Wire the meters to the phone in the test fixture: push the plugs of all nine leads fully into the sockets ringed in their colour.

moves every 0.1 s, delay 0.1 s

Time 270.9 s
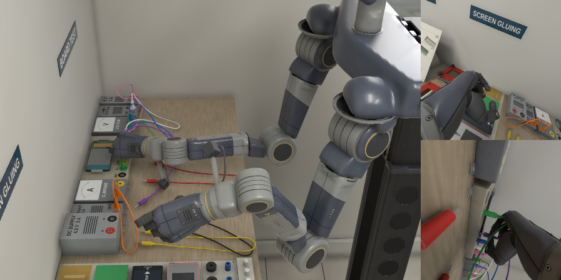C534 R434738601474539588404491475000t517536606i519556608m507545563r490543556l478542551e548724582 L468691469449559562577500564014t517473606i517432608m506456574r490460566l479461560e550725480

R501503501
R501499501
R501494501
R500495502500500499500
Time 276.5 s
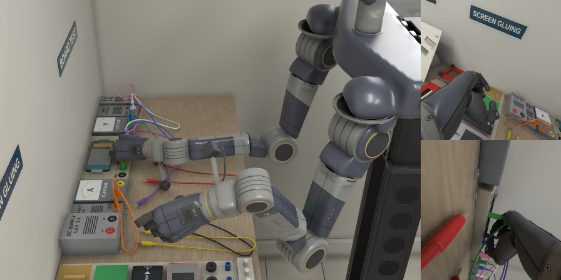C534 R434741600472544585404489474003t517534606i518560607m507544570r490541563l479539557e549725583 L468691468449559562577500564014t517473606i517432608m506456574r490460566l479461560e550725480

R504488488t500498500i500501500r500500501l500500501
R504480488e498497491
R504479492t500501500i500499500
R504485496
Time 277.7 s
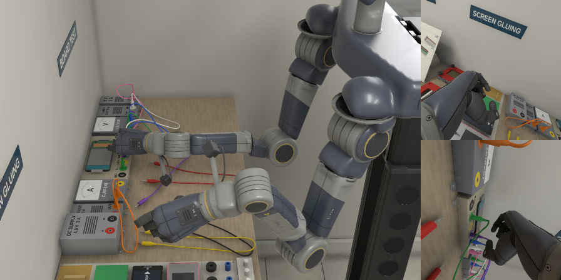C534 R438730593477548584403490479008t517530606i518564607m507543574r490540566l479539559e547723577 L468691469449559562577500564014t517473606i517432608m506456574r490460566l479461560e550725480

R516481488478510496500t501508497i501492497m500500498r500500498l500500499
R514487487476511496500t500499501i500500501m500500501r500500501l500500501
R511492487475512496500t499497502i499503502
R510495488475512497500
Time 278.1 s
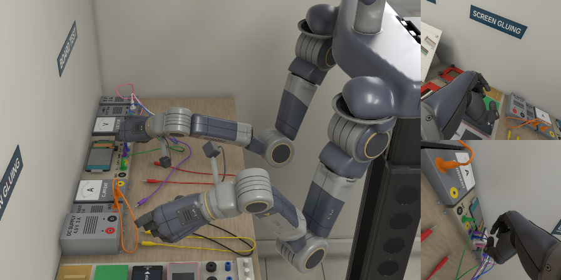C534 R444724588489571569401491494000t518536604i519557605m506543573r490540565l479539559e544720572 L468691468449559562577500564014t517473606i517432608m506456574r490460566l479461560e550725480

R510497489476512499500
R510498489476512501500t500499500
R510498489475512502500e499493488
R510498490475511503500
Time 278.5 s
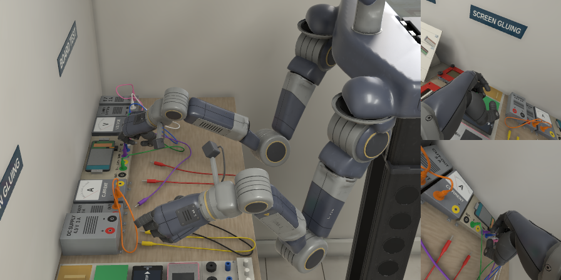C534 R449723580501594535402494517006t517532606i518562607m506543574r490540566l478539559e541715565 L468691468449559562577500564014t517473606i517432608m506456574r490460566l479461560e550725480

R511498489476511504500
R511500489477512505500
R512501489477512507500
R512503489477511508500
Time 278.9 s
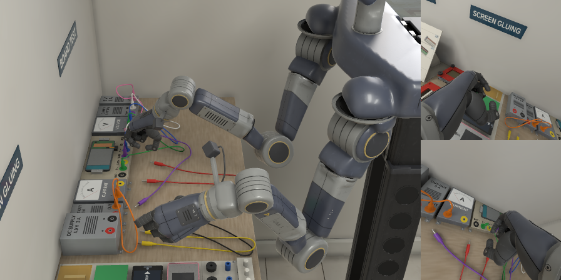C534 R452723574498600504406497534006t517532606i518562607m506543574r490540566l478539559e543716564 L468691468449559562577500564014t517473606i517432608m506456574r490460566l479461560e550725480

R513507488477511509500
R513513487477512510500
R513519487478511510500
R512523488482509509500
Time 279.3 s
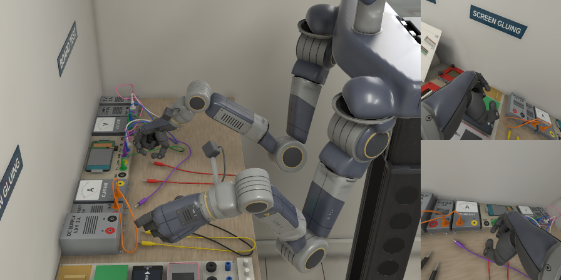C534 R457727567482594471414499550006t517532606i518562607m506543574r490540566l478539559e555722567 L468691468449559562577500564014t517473606i517432608m506456574r490460566l479461560e550725480

R510524490486507507500
R507519494491505505500
R505512496494503503500
R503505498
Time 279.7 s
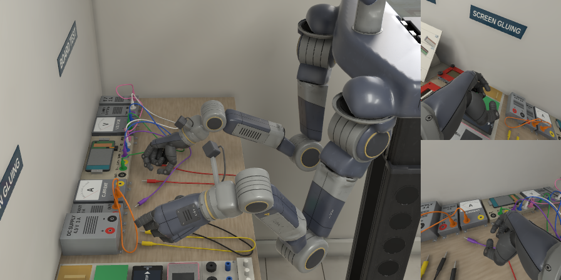C534 R460736562467583454420501560006t517532606i518562607m506543574r490540566l478539559e570729581 L468691469449559562577500564014t517473606i517432608m506456574r490460566l479461560e550725480

hold
R501500501
hold
R500501500
R495506493503501498500
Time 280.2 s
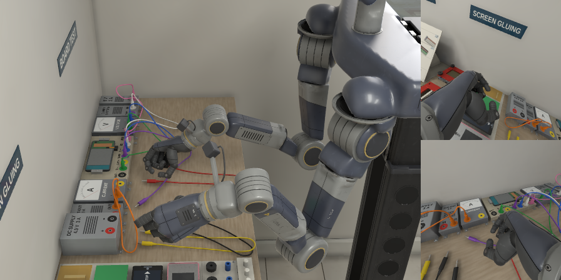C534 R461737561467582453420502560006t517532606i518562607m506543574r490540566l478539559e570729582 L468691468449559562577500564014t517473606i517432608m506456574r490460566l479461560e550725480

R489512484506501496500e488492473
R483519476508501494500
R481523472509501493500
R486522480507501495500
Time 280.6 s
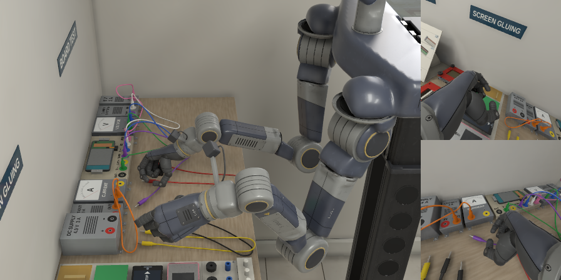C534 R455744554472588461421502561006t517532606i518562607m506543574r490540566l478539559e563724569 L468691468449559562577500564014t517473606i517432608m506456574r490460566l479461560e550725480

R494519491
R500514499
R502509501
R501504501500500500500
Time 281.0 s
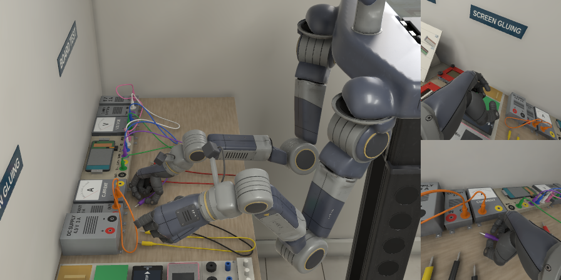C534 R452752550475591466422502562006t517532606i518562607m506543574r490540566l478539559e561723567 L468691468449559562577500564014t517473606i517432608m506456574r490460566l479461560e550725480

hold
hold
Rt500505501i500496501
hold
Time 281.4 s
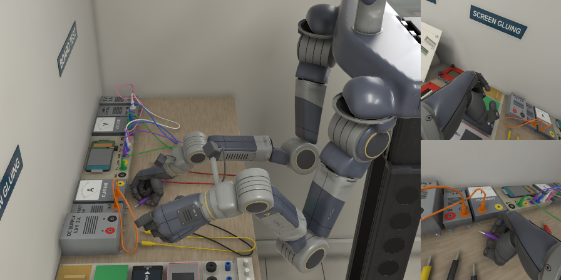C534 R452752550475591466422502562006t517532606i518562607m506543574r490540566l478539559e562723568 L468691468449559562577500564014t517473606i517432608m506456574r490460566l479461560e550725480

Rt500504500i500496500
Rt500499500
Rt500502498i501495498m500500499r500500499l500500499
Rt501507495i502491495m500500497r500500497l501500497
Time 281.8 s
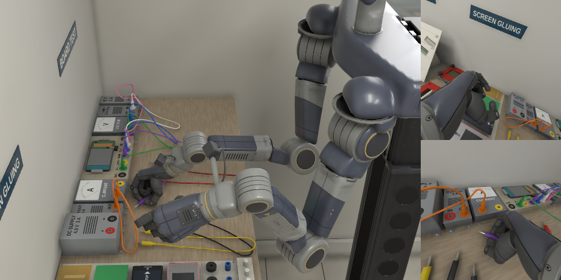C534 R452752550475591466422502562001t518535607i518559608m506543574r490540566l478539559e561723568 L468691468449559562577500564014t517473606i517432608m506456574r490460566l479461560e550725480

Rt501512493i502488493m500500497
Rt501510495i501491495m500500497r500500497l501501497
R502498501t501506498i501494498m500500497r500500497
R501494501t501504498i501495498m500500497r500500497l500500498
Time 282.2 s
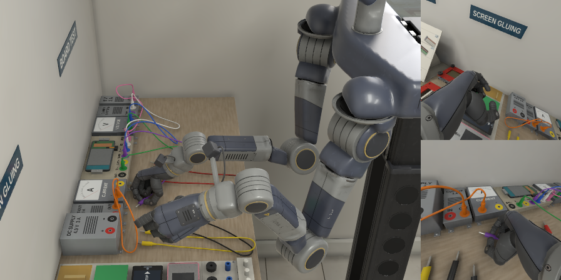C534 R452753550475591466422502562000t518536605i519557607m506543571r490540563l479540556e562723568 L468691468449559562577500564014t517473606i517432608m506456574r490460566l479461560e550725480

R501490501i501495498m500500497r500500497l500500498
R501488500m500500497l500500498
R501490500m500500497r500501497l500501498
R500492501
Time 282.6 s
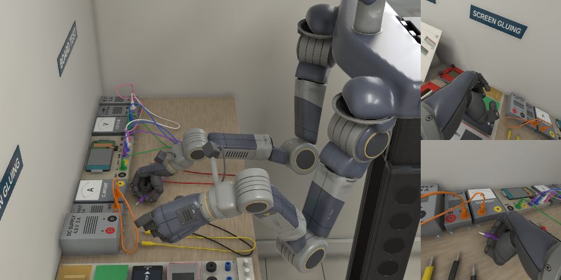C534 R452749550475591466422502562000t518535606i519557607m507543567r490540559l479540553e561723567 L468691468449559562577500564014t517473606i517432608m506456574r490460566l479461560e550725480

R501495501m500501498l500501498
R501497501m500501498r499501499
hold
hold
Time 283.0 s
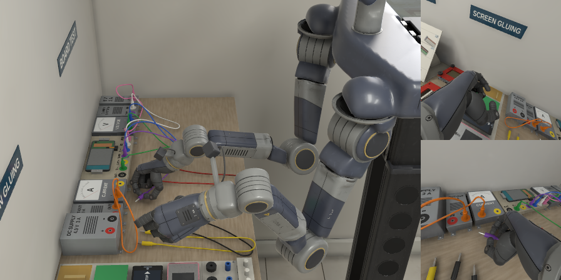C534 R452747550475591466422502562000t518535606i519557607m507544564r490541557l478541551e561723566 L468691468449559562577500564014t517473606i517432608m506456574r490460566l479461560e550725480

Rm500501499r500502499
R501494502502499499500
R500483504505496497500
R498469505509493494500
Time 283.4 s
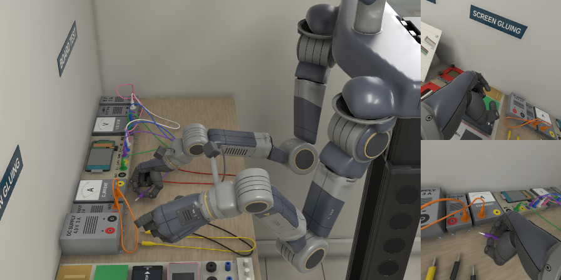C534 R452745550477592468421501561001t518535606i519557607m507545563r490543556l478541551e560722566 L468691468449559562577500564014t517473606i517432608m506456574r490460566l479461560e550725480

R498459506514491492500
R498453509517490491500e470475476
R497452512517490491500
R496460521517490492500
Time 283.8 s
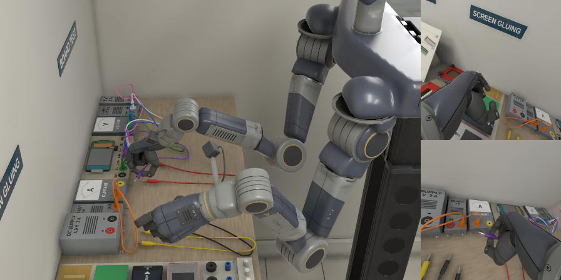C534 R451728554492599485413500550001t518535606i519557607m507545562r490543556l478541551e550715558 L468691468449559562577500564014t517473606i517432608m506456574r490460566l479461560e551725480

R494474536517490493500
R493486547516491494500
R493494551514491495500
R493497552514492496500t501507498i501494497
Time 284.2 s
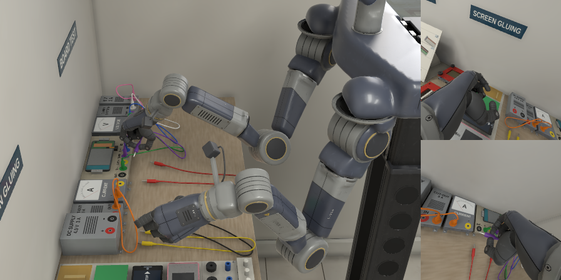C534 R448717574503599512406499535001t518535606i519557607m507545562r490543556l478541551e537709559 L468691469449559562577500564014t517473606i517432608m506456574r490460566l479461560e551725480

R493498552514492497500t501508497i501492496e488502514
R493498551513492498500t501509496i502491495
R494498551513492498500t501511494i502490494
R494498552514492498500t501512493i502489493
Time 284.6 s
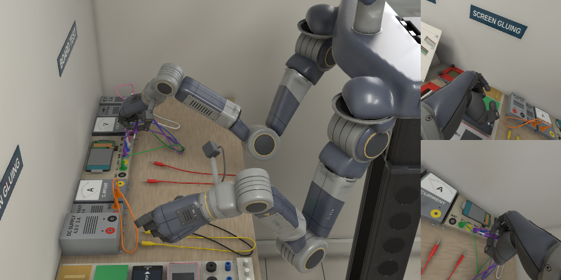C534 R446717594505595530403497525000t518536606i519556607m507545562r490543556l478541551e533709564 L468691468449559562577500564014t517473606i517432608m506456574r490460566l479461560e550725480

R493498553514493499500i502488493
R493499552514493499500t502513493i502487492
R494499551514492499500
R494499552514492500500
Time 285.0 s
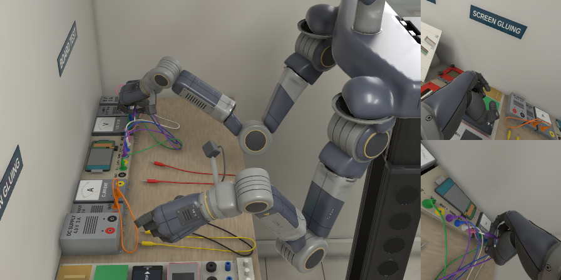C534 R442716617503587550401496513000t517536606i519556607m507545562r490543556l478541551e530712573 L468691469449559562577500564014t517473606i517432608m506456574r490460566l479461560e550725480

R494498552514492501500e498505518
R494499552514492501500e499504518
R495499552514492501500e499505520
R494500551515492502500
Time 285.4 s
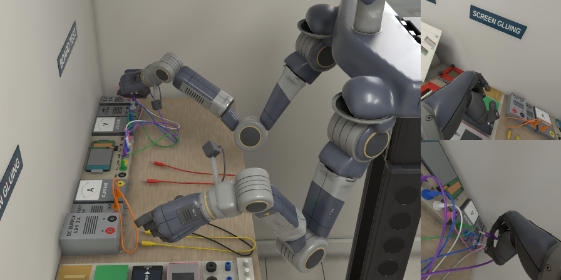C534 R439715644495573568400495498000t518536606i519556607m507545562r490543556l478541551e529714583 L468691469449559562577500564014t517473606i517432608m506456574r490460566l479461560e551725480

R494504549515492503500
R493514541516491503500
R492527527517491504500
R492533513515491504500
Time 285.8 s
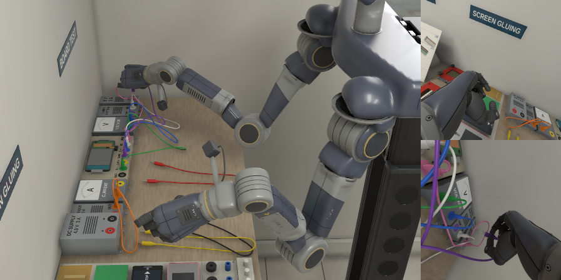C534 R435719661485557581401493486000t518536606i519556607m507545562r490543556l478541551e531717591 L468691469449559562577500564014t517473606i517432608m506456574r490460566l479461560e550725480

R494529505512493504500
R496520502508495503500
R498511501504497502500
R500504501t501510495i502491495l500501500
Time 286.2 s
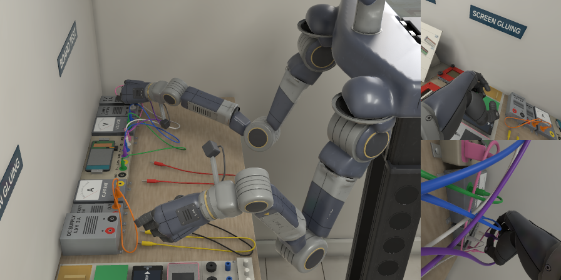C534 R432729664475543587403492476000t518536606i519556607m507545562r490543556l478541551e538722594 L468691469449559562577500564014t517473606i517432608m506456574r490460566l479461560e550725480

Rt500506497i501494497
hold
hold
hold
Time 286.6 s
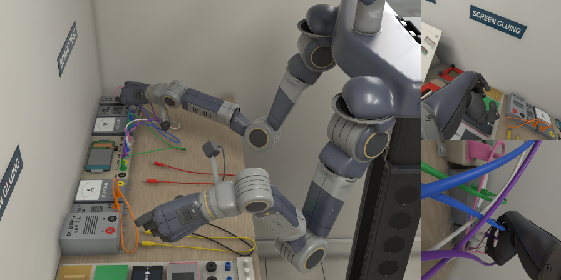C534 R432730664474542587403492475000t517536606i519556608m507545562r490543556l478542551e539722594 L468691469449559562577500564014t517473606i517432608m506456574r490460566l479461560e550725480

hold
R501498499
hold
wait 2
R502507500503500499500
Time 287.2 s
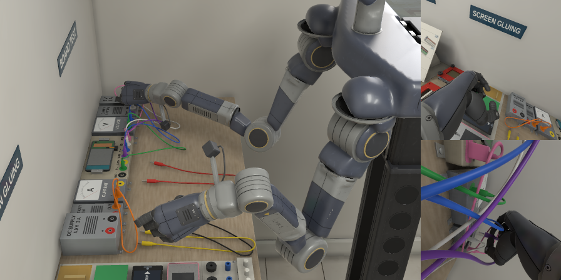C534 R432730664474542587403492476000t517536606i519556608m507545562r490543556l478542551e539722594 L468691469449559562577500564014t517473606i517432608m506456574r490460566l479461560e550725480

R502514499506500499500
R502514498505500499500
R501509498503500500500
R501506500
